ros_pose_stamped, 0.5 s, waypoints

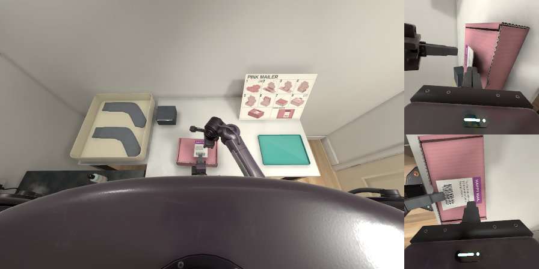R 436 -24 124, 8 14 -99, 100 -7 7, 0. L 361 8 99, 91 3 -42, -42 3 -91, 0. Base. Head 0 63. Camera 116 -1 856, 45 0 -89, 0 -100 0
right_pose: {position: {x: 0.4364, y: -0.0237, z: 0.1243}, orientation: {x: -0.726, y: -0.683, z: -0.076, w: 0.023}}
right_gripper: {position: 0.0000}
left_pose: {position: {x: 0.3610, y: 0.0082, z: 0.0988}, orientation: {x: -0.594, y: 0.598, z: -0.367, w: 0.393}}
left_gripper: {position: 0.0002}
base: {forward: 0.0000, left: 0.0000, turn_left: 0.000}
head: {pan: -0.001, tilt: 1.099}

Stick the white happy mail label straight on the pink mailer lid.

right_pose: {position: {x: 0.4466, y: 0.0102, z: 0.0847}, orientation: {x: -0.729, y: -0.680, z: -0.077, w: 0.022}}
left_pose: {position: {x: 0.3585, y: 0.0093, z: 0.0895}, orientation: {x: -0.594, y: 0.599, z: -0.367, w: 0.392}}
left_gripper: {position: 0.0004}
base: {forward: 0.0000, left: 0.0002, turn_left: 0.001}
head: {pan: 0.001, tilt: 1.098}
